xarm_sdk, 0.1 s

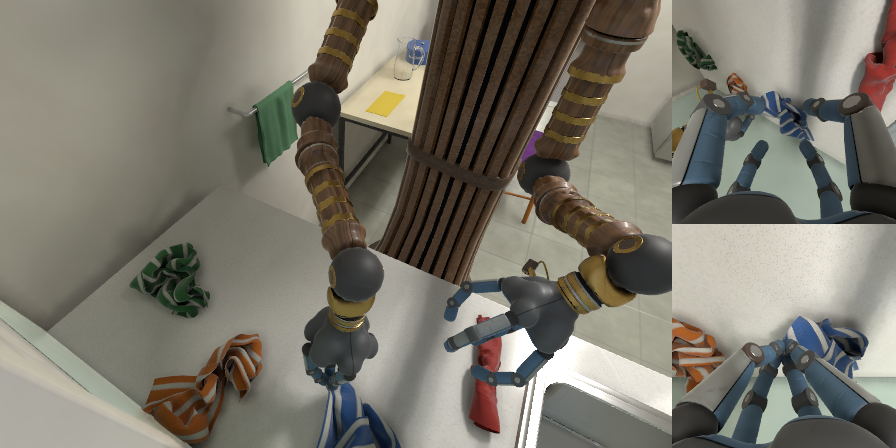R 766 110 997, 26 3 -97, 58 79 18, 0, tips 0 -10 181, 11 1 184, 0 9 183, -12 -3 181. L 597 285 1109, 44 -47 -76, -71 33 -62, 79, tips 0 49 179, 50 0 179, 0 -50 179, -49 0 179. Camera 936 250 1701, -53 -40 -75, -61 79 0
right.set_servo_cartesian([766.0, 110.4, 997.1, 169.4, 10.8, 141.9])
right.set_gripper_position(0)
right.move_thumb(0.0, -10.0, 181.1)
right.move_index(11.1, 1.1, 184.1)
right.move_middle(0.0, 8.8, 183.0)
right.move_ring(-11.6, -2.9, 181.4)
left.set_servo_cartesian([596.6, 285.1, 1109.1, -140.8, -10.9, -123.7])
left.set_gripper_position(345)
left.move_thumb(0.0, 49.4, 178.8)
left.move_index(49.5, -0.1, 178.5)
left.move_middle(-0.1, -49.6, 178.6)
left.move_ring(-49.3, -0.2, 178.5)

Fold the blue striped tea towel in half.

right.set_servo_cartesian([765.0, 110.4, 1003.0, 169.4, 11.3, 142.4])
right.move_thumb(0.0, 15.3, 164.9)
right.move_index(-29.1, -0.2, 157.7)
right.move_middle(0.4, -30.2, 158.1)
right.move_ring(23.7, 0.1, 156.8)
left.set_servo_cartesian([596.6, 285.2, 1109.0, -140.8, -11.0, -123.7])
left.move_thumb(0.0, 49.5, 178.7)
left.move_index(49.6, -0.1, 178.5)
left.move_middle(-0.1, -49.3, 178.5)
left.move_ring(-49.4, -0.3, 178.5)
